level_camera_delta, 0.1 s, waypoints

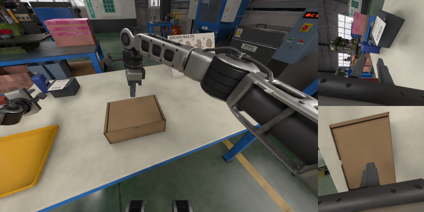R -116 278 377, -17 98 -5, -31 0 95, 0. L -638 327 438, -46 21 86, 10 98 -18, 30. Base. Head 0 43. Camera 449, 0 68 73, 100 0 0

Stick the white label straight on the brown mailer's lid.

R500500499500500499500 L500500499501499499500 B528500463 E501500
